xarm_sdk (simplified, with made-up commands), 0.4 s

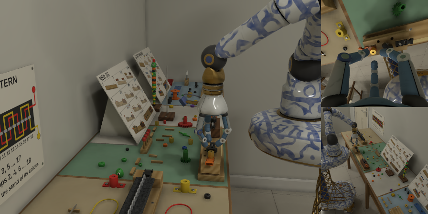R 356 181 117, 0 0 -100, -70 -71 0, 29, tips 0 -22 147, 20 11 146, -19 11 146. Base. Camera 349 1173 503, 15 -95 -27, -99 -16 -1
arm.set_servo_cartesian([356.2, 180.7, 116.6, 180.0, -0.3, -44.4])
arm.set_gripper_position(172)
arm.move_thumb(0.0, -22.5, 146.9)
arm.move_index(19.6, 11.4, 146.2)
arm.move_middle(-19.0, 10.7, 146.5)
base.move(0.0, 0.0, 0.0)

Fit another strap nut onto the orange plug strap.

arm.set_servo_cartesian([388.7, 124.2, 109.4, 179.5, -0.3, -12.5])
arm.set_gripper_position(181)
arm.move_thumb(0.0, -22.8, 147.0)
arm.move_index(19.7, 11.6, 146.7)
arm.move_middle(-19.4, 11.1, 146.6)
